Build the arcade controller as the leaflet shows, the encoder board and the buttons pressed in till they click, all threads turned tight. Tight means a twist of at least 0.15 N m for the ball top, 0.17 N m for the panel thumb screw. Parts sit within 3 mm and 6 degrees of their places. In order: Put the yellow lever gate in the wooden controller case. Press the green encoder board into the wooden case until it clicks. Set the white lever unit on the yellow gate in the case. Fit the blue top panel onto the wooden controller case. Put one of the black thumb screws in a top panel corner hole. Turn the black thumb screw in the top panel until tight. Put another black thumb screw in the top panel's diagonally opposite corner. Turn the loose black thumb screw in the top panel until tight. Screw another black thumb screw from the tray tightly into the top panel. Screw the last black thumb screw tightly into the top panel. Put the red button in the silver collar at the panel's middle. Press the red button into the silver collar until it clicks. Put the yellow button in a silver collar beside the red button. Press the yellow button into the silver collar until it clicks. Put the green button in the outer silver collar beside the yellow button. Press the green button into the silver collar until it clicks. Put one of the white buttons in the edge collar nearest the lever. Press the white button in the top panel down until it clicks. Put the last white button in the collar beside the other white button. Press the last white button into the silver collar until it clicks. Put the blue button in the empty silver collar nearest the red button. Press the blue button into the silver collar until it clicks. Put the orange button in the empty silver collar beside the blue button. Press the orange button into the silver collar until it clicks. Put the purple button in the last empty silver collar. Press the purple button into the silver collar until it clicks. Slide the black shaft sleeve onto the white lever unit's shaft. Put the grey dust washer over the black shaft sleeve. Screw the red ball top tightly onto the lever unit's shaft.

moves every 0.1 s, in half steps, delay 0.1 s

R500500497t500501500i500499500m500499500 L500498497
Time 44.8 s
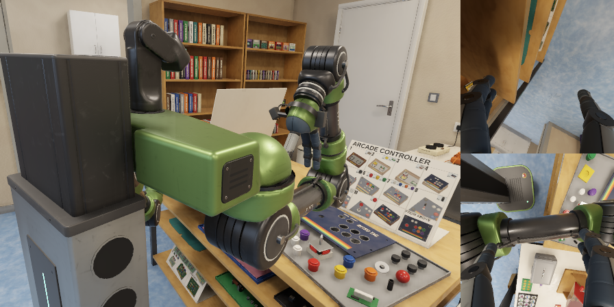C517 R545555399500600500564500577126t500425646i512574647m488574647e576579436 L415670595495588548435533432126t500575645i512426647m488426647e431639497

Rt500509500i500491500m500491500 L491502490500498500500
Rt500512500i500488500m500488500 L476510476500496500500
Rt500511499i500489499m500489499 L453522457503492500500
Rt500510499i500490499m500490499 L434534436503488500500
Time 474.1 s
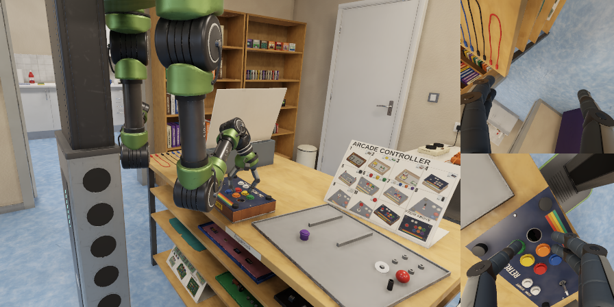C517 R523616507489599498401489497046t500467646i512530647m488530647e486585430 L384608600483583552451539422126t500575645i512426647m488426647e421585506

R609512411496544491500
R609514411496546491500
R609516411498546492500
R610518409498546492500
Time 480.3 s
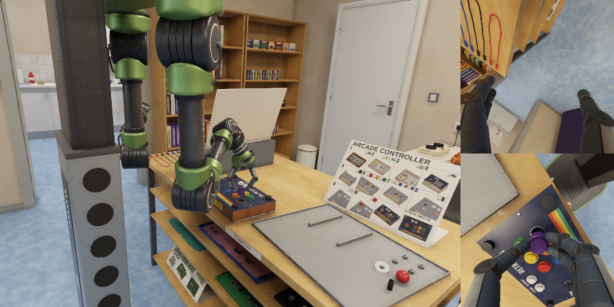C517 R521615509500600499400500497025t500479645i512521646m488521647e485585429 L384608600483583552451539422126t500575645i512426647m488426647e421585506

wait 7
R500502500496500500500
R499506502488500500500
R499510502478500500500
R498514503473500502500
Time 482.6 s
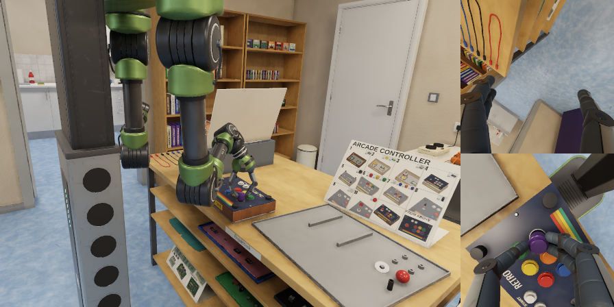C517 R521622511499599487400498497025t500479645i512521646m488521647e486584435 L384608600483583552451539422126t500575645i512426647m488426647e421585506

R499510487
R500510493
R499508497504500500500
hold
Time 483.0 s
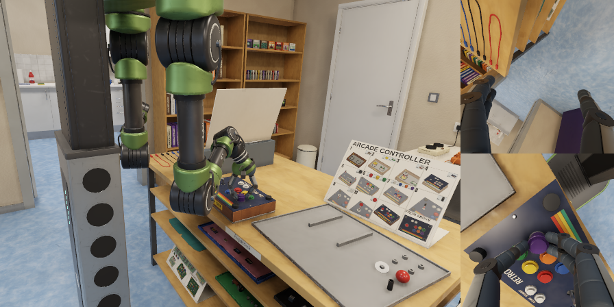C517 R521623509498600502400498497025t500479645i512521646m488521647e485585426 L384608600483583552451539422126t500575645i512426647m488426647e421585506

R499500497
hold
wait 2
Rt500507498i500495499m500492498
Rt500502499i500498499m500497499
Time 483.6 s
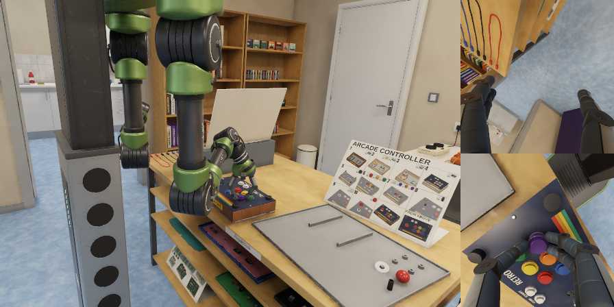C517 R521624509498600503400498497025t500479645i512521646m488521647e485585425 L384608600483583552451539422126t500575645i512426647m488426647e421585506

Rt500499500i500501500m500501500
Rt500498500i500502500m500502500
Rt500497500i500503500m500503500
Rt500496500i500504500m500504500
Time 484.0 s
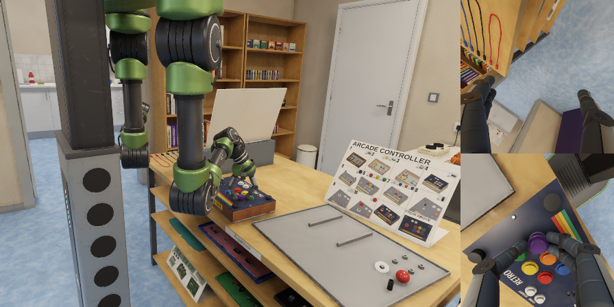C517 R521624509498600503400498497029t500476645i512522646m488523647e485585425 L384608600483583552451539422126t500575645i512426647m488426647e421585506

Rt500497500m500504500
hold
R499496497t500499500
R497476498499500502500i500501500
R489458498500500504500t500499500
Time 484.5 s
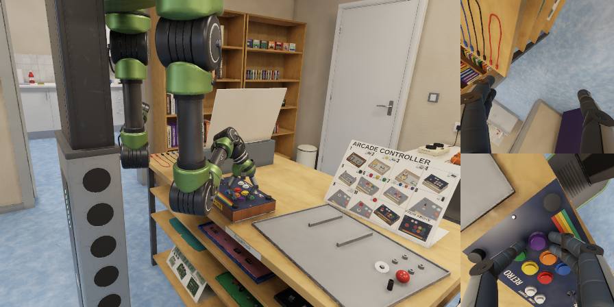C517 R521623509498600503400498497036t500473645i512526646m488527647e485585425 L384608600483583552451539422126t500575645i512426647m488426647e421585506

R472458499496500514500
R458478499493500522500
R461504499494500520500
R473524497496500514500
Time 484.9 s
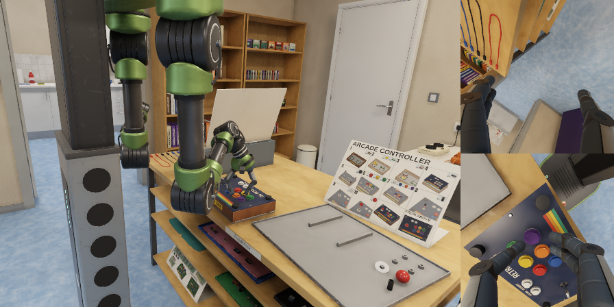C517 R518618509492600501400492497037t500472645i512527646m488527647e485585428 L384608600483583552451539422126t500575645i512426647m488426647e421585506

R488528497
R495524497
R499518497
R498518496t500499501
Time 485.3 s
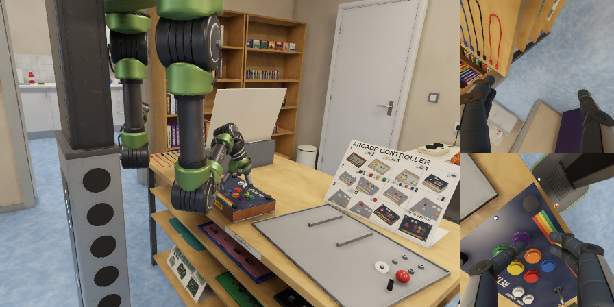C517 R515621509487599500401487497037t500473645i512527646m488527647e485585428 L384608600483583552451539422126t500575645i512426647m488426647e421585506

R498518496
R497516498t500498502
Rt500497502
hold
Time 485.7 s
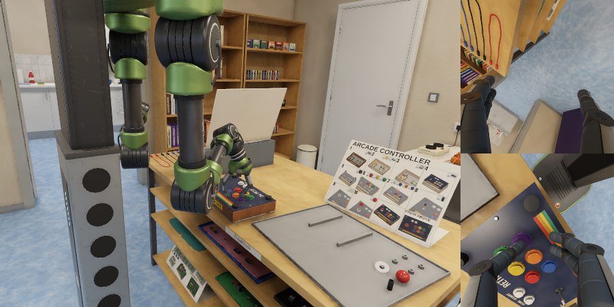C517 R515622509488599500401488498036t500474644i512527646m488527647e485585428 L384608600483583552451539422126t500575645i512426647m488426647e421585506

hold
R499488494t500496503
R505466489500502504500t500500502i500496500m500495500
R533456464498512503500t500503501
R563458438497522501500t500507499i500496500m500494500
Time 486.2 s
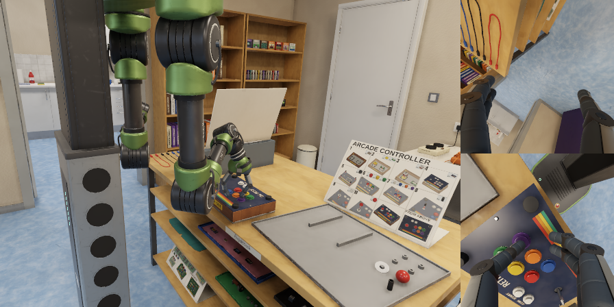C517 R515621509488599500401488497037t500472646i512526646m488527647e485585428 L384608600483583552451539422126t500575645i512426647m488426647e421585506

R588472414497530498500t500503499i500500501m500499500
R600484403495534497500t500508497i500495499m500495498
R602490399496536495500t500502500i500497500m500498500
R603494397496536495500t500505499i500496499m500496499
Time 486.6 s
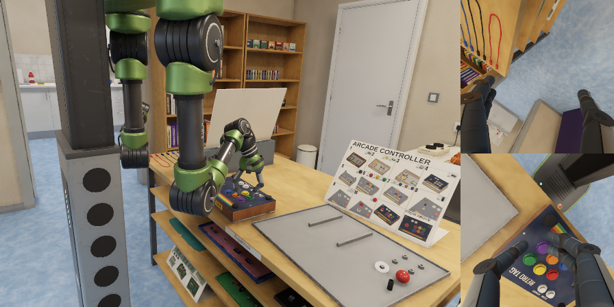C517 R527615498487599500401487512026t500478645i512523647m488521646e485585425 L384608600483583552451539422126t500575645i512426647m488426647e421585506

R603498397496536495500t500509497i500493498m500492498
R605500399494536494500t500498501i500500501m500501501
R605502399494536494500i500502501m500503501
R605504399494536494500t500494502
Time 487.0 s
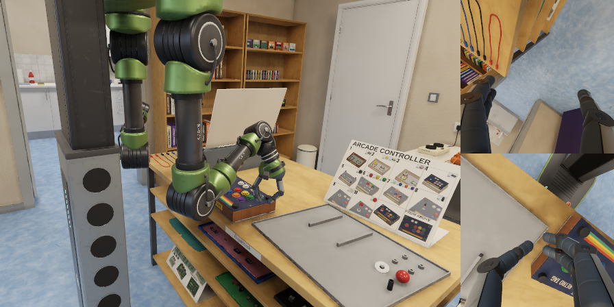C517 R543614482489599501406489531014t500485643i512517645m488515645e484585422 L384608600483583552451539422126t500575645i512426647m488426647e421585506

R605506399496536495500
R604508400497536493500
R604508400497536493500
R604508400495536492500
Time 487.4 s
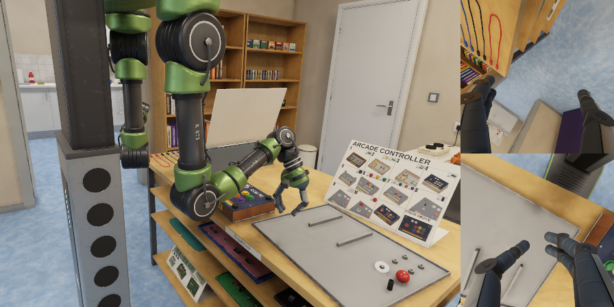C517 R560615466491600501414492550023t500479645i512520647m488520647e487585423 L384608600483583552451539422126t500575645i512426647m488426647e421585506

R605508399494536494500
R605508399496536495500
R605510399496536495500
R605510399497536493500
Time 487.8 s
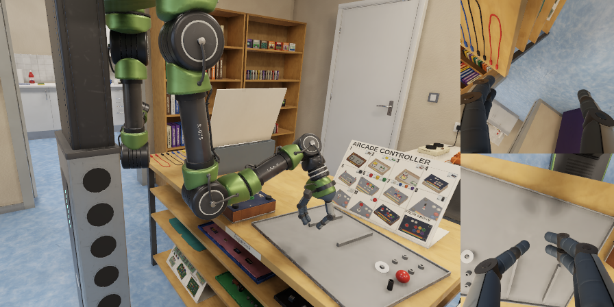C517 R577617450493600500425495566024t500479645i512520647m488520647e493585426 L384608600483583552451539422126t500575645i512426647m488426647e421585506

R605514399497536493500
R605516399497536493500
R604518400497536493500
R603520402497536493500
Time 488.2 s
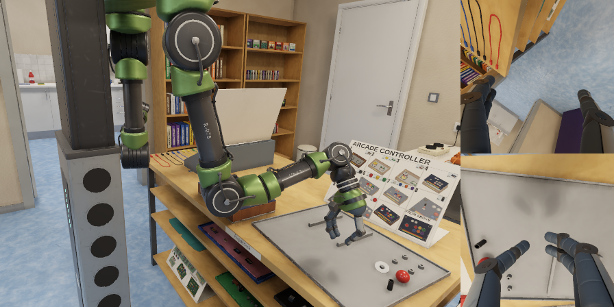C517 R594619434496600501440497580024t500479645i512520647m488520647e505583426 L384608600483583552451539422126t500575645i512426647m488426647e421585506

R602520404499536494500
R597520408499534494500
R580518423499528494500
R559514441498520496500
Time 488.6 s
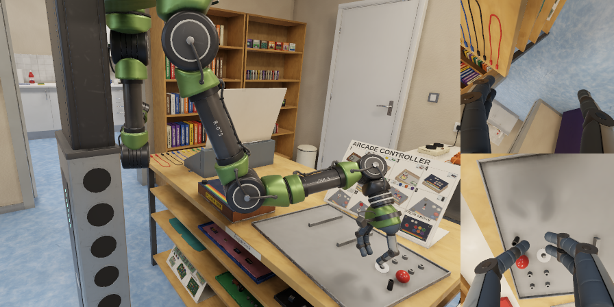C517 R611623419498600501457498590024t500479645i512520647m488520647e519578425 L384608600483583552451539422126t500575645i512426647m488426647e421585506

R534506465498512496500
hold
hold
hold
